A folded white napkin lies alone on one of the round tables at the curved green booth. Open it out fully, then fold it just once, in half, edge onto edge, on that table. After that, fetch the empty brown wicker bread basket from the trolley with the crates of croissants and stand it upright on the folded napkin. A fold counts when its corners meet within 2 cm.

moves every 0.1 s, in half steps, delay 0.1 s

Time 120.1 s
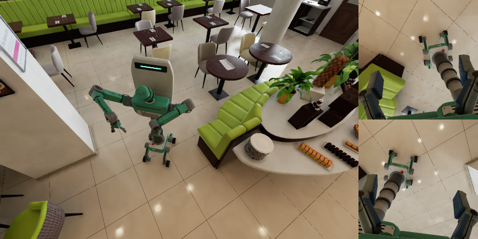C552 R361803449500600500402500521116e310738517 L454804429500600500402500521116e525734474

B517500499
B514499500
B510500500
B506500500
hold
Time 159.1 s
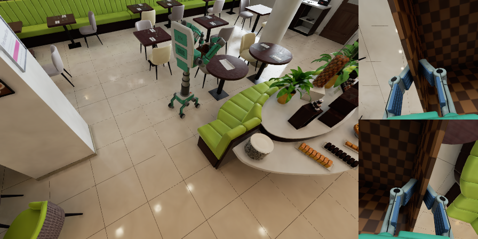C552 R645820859500600499565499424006e654739779 L608820903499600500565501424006e531735920

B576494475
B575494476
B573494476
B570495477
B567495478
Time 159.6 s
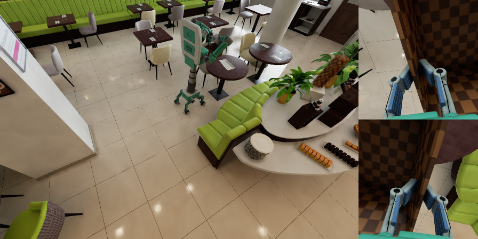C552 R680820872500600499558499418006e682739791 L647820919499600500558501419006e571735942

B563496480
B558496481
B553496483
B547497485
B540497487
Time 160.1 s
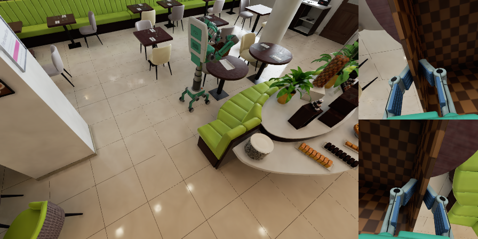C552 R708820880500600499552499415006e705739799 L678820929499600500553501415006e604735957

B533498489
B527498491
B520499494
B512499496
hold
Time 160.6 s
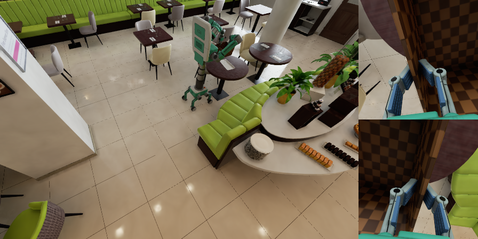C552 R720820883500600499550500413006e715739802 L692820933499600500550501414006e618735963

hold
hold
hold
hold
hold
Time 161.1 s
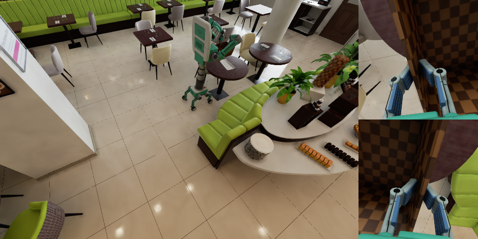C552 R720820883500600499550499413006e715739802 L691820933499600500550501414006e618735963

hold
R500502500 L502502500
R519526511500504500500 L525526514500504500500
R541554525500506500500 L552554529500506500500
R556572534500508500500 L570572538500508500500
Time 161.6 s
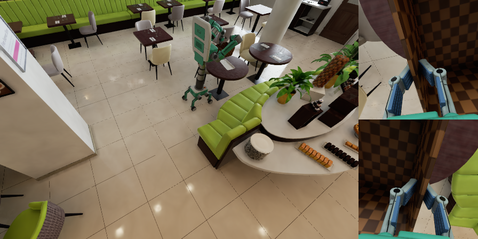C552 R724826885500600499548499412006e717742806 L696826935499600500548501412006e624739964

R556576534500508500500e535548548 L574574541500508498500e571562515
R552572531502508498500e535552546 L570572536500508498500
R548570529502508498500e531554546 L566570534500508498500
R550570529502508498500e527556548 L566570534500508498500
R552572531500508498500e525560550 L568572536500508498500
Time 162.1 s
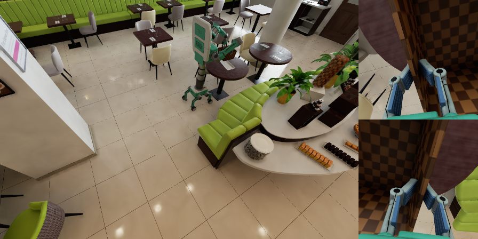C552 R739845893499600499541500409006e725754818 L715845945499600500541500409006e641755966

R552572531502508498500 L570572536500508498500
R550572531502508498500 L568572536500508498500
R546572527502508498500 L560572532500508498500
R539572522500506498500 L550572527500508498500
R525570516500504498500e516566533 L533570518
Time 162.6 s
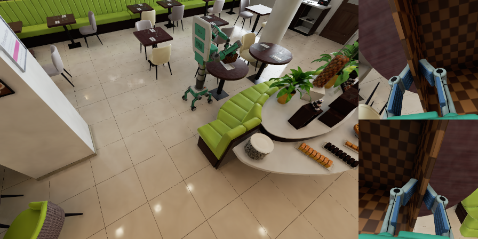C552 R752865901499600500535500406006e730770829 L732865954499600500535500406006e655775965

R513566509 L517566509
R504562502 L506562502
R498558498 L500558498e514552499
R496544498 L496544498
R496526500 L498526500
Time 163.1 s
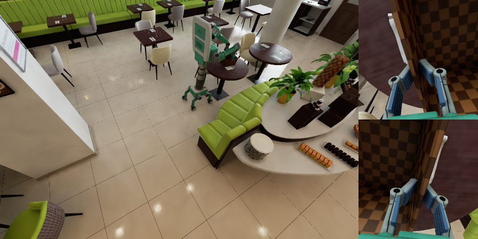C552 R754882902500600500534500406006e732780833 L734882956500600500534500406006e659787964

R496514500 L498514500
R496512498 L496512498
R496508498
hold
L498500500500500502500
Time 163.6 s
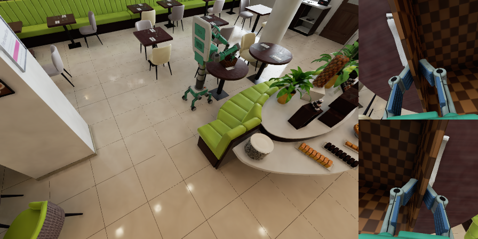C552 R754884902501600500534500406006e732782834 L734885956501600500534500406006e659789964

R498500500
hold
R498498500500500500540 L498496498500500500540
R498496500500500500540 L498496498500500500540
R498496498500500500540 L498496498500500500540
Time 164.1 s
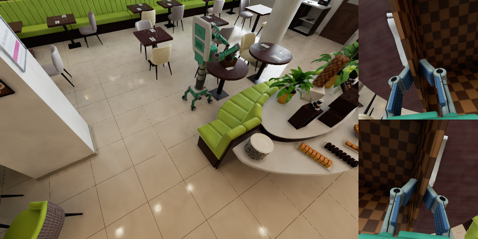C552 R754885902500600500533500406006e732782834 L734885956500600500534500406006e660789964

R498496500500500500540 L498496498500500500540
R498496500500500500540 L498496500500500500540
R498496498500500500524 L496496500500500500530
hold
hold
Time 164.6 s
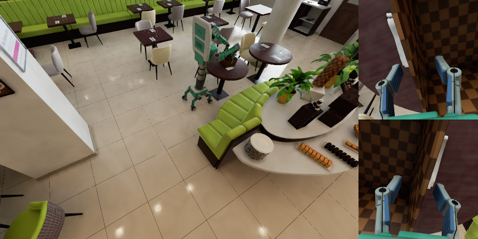C552 R754885902500600500533500406058e732782834 L734885956500600500534500406058e660789964

hold
R498496500 L498496500
hold
R498494500
R498478498 L498478498
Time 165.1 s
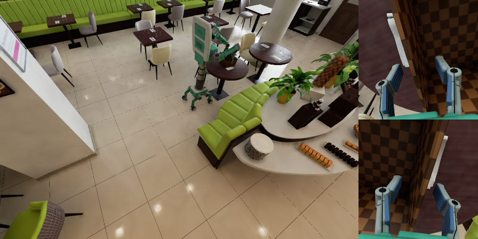C552 R754885902500600500533500406058e732782834 L734885956500600500534500406058e660789964

R498448498 L498448498
R498422498e497468484 L498420500
R496414498e497466482 L496412498
R492416496e495466482 L490416499
R485418489 L478420499
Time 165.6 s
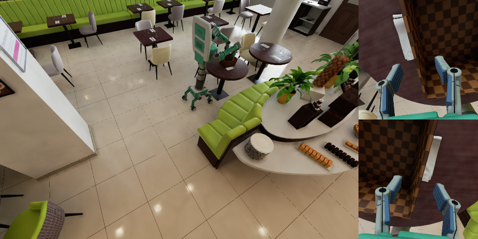C552 R753868902500600500533500406058e730772830 L734868956500600500534500406058e656778964

R466426472 L456426501
R443436452 L426436499e446440535
R426448437 L402448500
R420456431e482442441 L394456501
R418460431e482448441 L394458503
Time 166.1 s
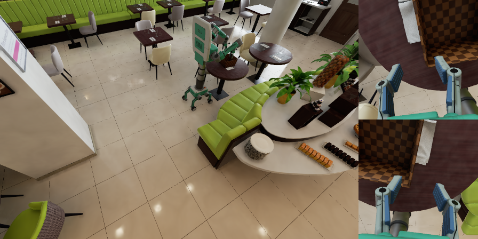C552 R740853890501600500533500406058e725755817 L716853956501600500534500406058e640760972

R420460431e478450442 L394460501
R437468446e481462457 L416468501
R466484470 L456484499
L490496501
hold
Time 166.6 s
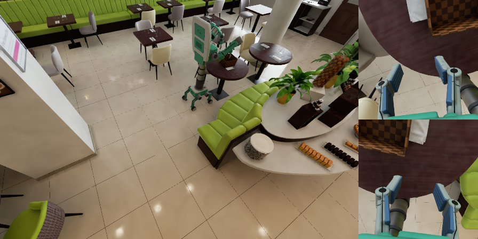C552 R727847879501600500533500406058e721746808 L699847956501600500534500406058e627751977

hold
R496496498500498500500
hold
L498496498
L498496498
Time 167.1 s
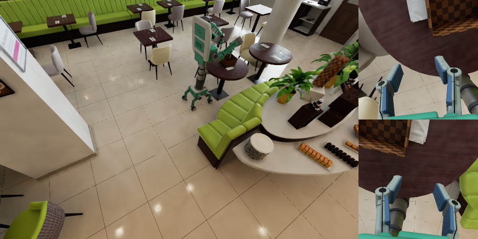C552 R727847879500600500534500406058e721747808 L699847957500600500534500406058e627752977

hold
hold
hold
hold
hold
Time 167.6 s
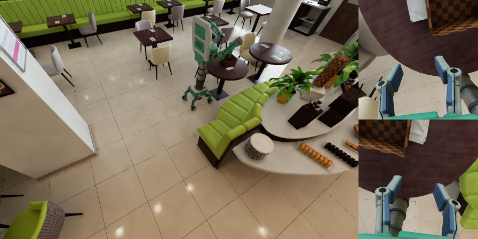C552 R727847879500600500534500406058e721747808 L699847957500600500534500406058e627751977

hold
hold
hold
hold
hold
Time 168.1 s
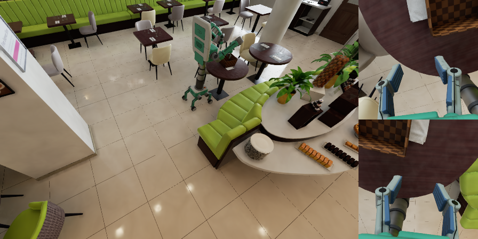C552 R727847879500600500534500406058e721747808 L699847957500600500534500406058e627751977

hold
hold
hold
hold
hold
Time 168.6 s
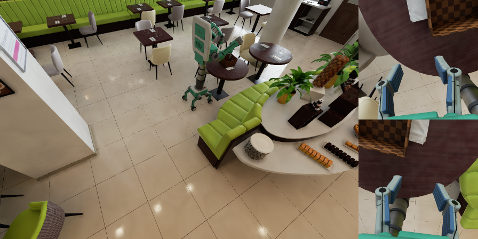C552 R727847879500600500534500406058e721747808 L699847957500600500534500406058e627751977

done
